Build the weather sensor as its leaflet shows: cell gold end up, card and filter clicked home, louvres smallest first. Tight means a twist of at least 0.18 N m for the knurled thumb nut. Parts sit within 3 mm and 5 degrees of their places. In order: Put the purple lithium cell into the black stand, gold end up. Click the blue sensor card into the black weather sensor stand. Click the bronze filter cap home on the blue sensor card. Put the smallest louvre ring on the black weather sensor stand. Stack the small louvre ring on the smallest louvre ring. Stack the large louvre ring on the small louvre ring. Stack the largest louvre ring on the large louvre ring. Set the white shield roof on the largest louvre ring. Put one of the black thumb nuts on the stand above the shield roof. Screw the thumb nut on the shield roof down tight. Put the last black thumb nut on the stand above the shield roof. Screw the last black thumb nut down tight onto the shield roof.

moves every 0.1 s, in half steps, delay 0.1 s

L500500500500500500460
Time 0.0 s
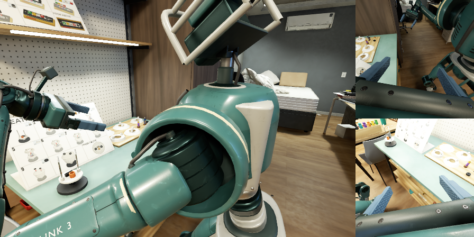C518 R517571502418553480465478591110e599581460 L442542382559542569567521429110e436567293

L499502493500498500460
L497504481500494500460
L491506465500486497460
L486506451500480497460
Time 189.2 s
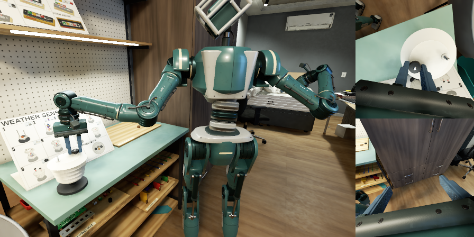C518 R675542548449553568569478569110e670551456 L398590418500600500412500453026e472550424

L500506498500508500500
L500506498500508500500
hold
L500506498500502500500
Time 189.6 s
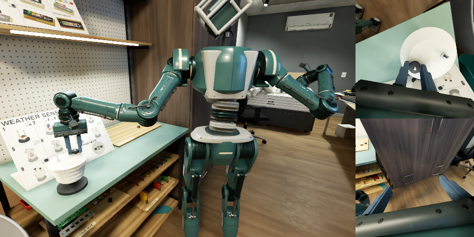C518 R675542548449553568569478569110e670551456 L398591418500600500409500458025e472550424

hold
hold
L500506498500518500500
L498506498500534500500
L498504496500538500500
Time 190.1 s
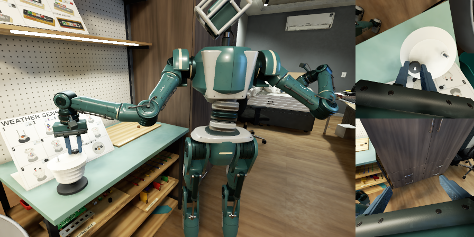C518 R675542548449553568569478569110e670551456 L398591418499600500407500463025e472549423

L498504496500538500500
L498504498500542500500e501494496
L496504501500540502500
L494504503500526502500
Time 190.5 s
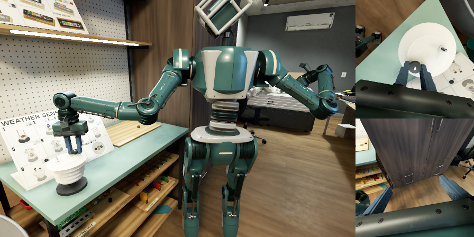C518 R675542548449553568569478569110e670551456 L399591418501600500400500490025e472547422

hold
hold
hold
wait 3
L498502500500500500500
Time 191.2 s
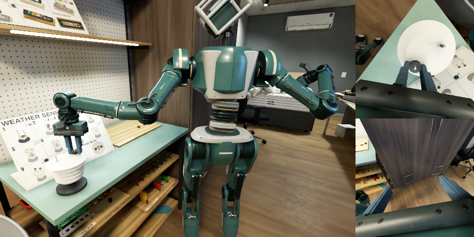C518 R675542548449553568569478569110e670551456 L399591418501600500400501501025e472546421

hold
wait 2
L500500500
hold
hold
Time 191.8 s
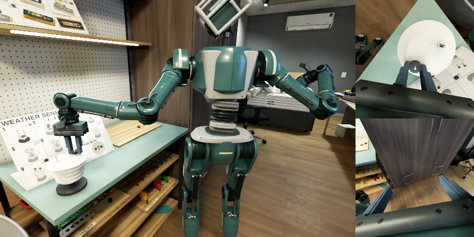C518 R675542548449553568569478569110e670551456 L399591418500600500400500500025e473547421

hold
L500500500500500500500
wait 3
L498500500500500500520
hold
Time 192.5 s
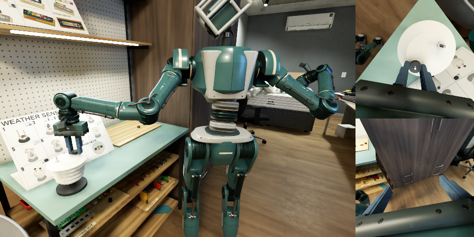C518 R675542548449553568569478569110e670551456 L399591418500600500400500500025e473547421

hold
hold
hold
hold
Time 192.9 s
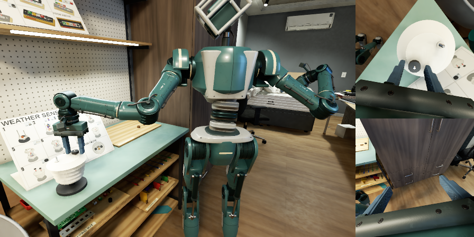C518 R675542548449553568569478569110e670551456 L399591418500600500400500500045e473547421

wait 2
L499488504500504500500
L496478513502508500500
L500476534502512502500
L507482558504518501500
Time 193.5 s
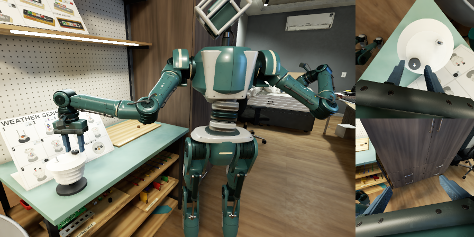C518 R675542548449553568569478569110e670551456 L398588419500600500400500503045e472546421

L515492583506526499500
L517502601506530497500
L518508607508530497500e494526519
L520510606508530499500e493530523
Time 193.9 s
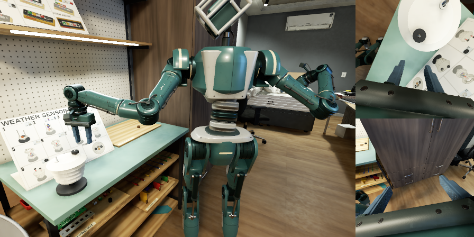C518 R675542548449553568569478569110e670551456 L401586436500600504402500521045e473548422

L520512606506528499500e489526524
L521512604504526498500e485522524
L521512604504524498500
L521512604504522498500
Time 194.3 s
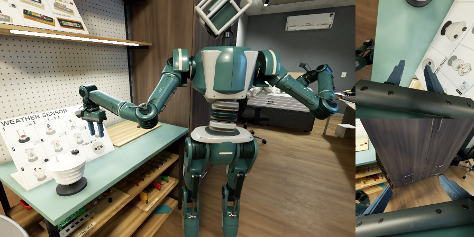C518 R675542548449553568569478569110e670551456 L406589459503600507409500541045e471554427

L522510606502520500500e470504520
L524510606502518500500e464494517
L525510604502518500500
L523510604502518500500
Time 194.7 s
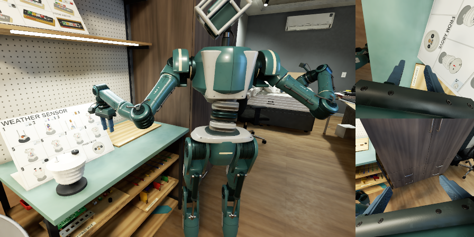C518 R675542548449553568569478569110e670551456 L411591482505600508417500555045e464555432

L523510604502516500500e452496538
L524510606502514500500e444484537
L525510604500514500500e444488548
L525510604500514500500
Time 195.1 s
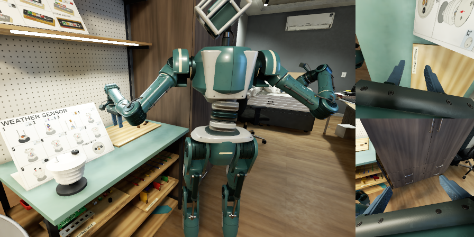C518 R675542548449553568569478569110e670551456 L416593505506600508424499565045e454554440

L523508602500512500500
L523508602500512500500
L525510604500510500500
L526510606500510502500
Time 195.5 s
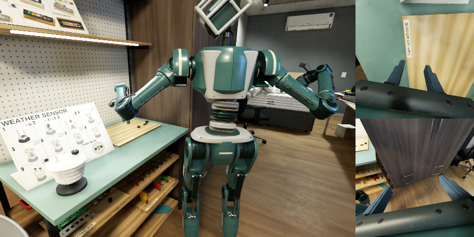C518 R675542548449553568569478569110e670551456 L422596528506600506431500572045e443553455

L525510604500510502500
L523512602500508502500
L523512602500506502500e486500595
L523514604500506502500e503512600
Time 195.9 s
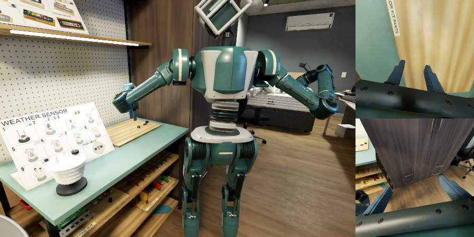C518 R675542548449553568569478569110e670551456 L428598550505600504437500577045e434550474

L523516604500506502500e517520605
L525518604500504502500e528522605
L527520603498504502500e538522606
L525522604
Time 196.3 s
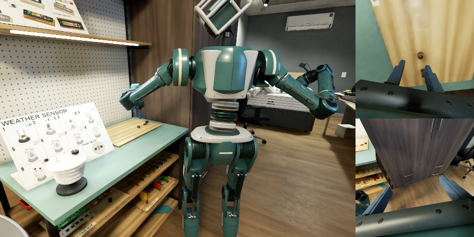C518 R675542548449553568569478569110e670551456 L433602573504600503440500580045e437554497

L525528600498502502500
L524532592499500504500
L520534576
L515536555500500502500
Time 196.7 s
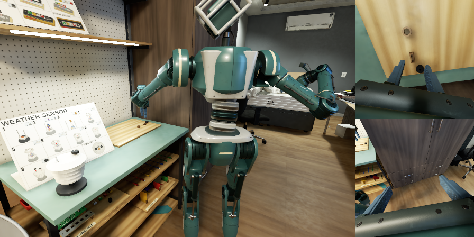C518 R675542548449553568569478569110e670551456 L438607594501600501440500580045e447555519

L510534531500500502500
L505528511500500502500
L502516502
hold
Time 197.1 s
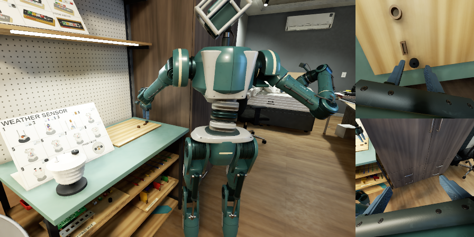C518 R675542548449553568569478569110e670551456 L440614602500600500440500580045e454554528

hold
hold
L502508502
L504518503
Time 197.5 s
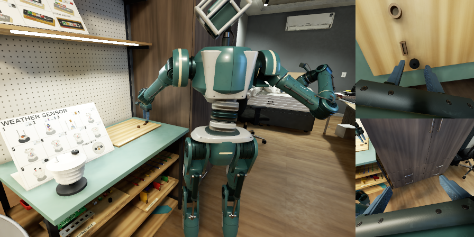C518 R675542548449553568569478569110e670551456 L440615602500600501440499580045e454554528

L504526503500502498500
L502528502
L502522502
L500514502
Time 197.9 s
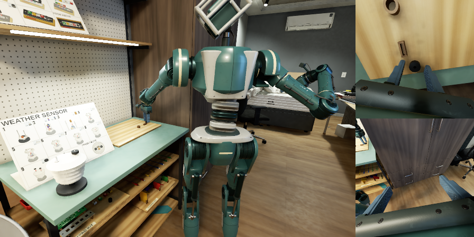C518 R675542548449553568569478569110e670551456 L441620602501600500441500581045e456555529

L500506500
hold
hold
hold
L500500500498500500460
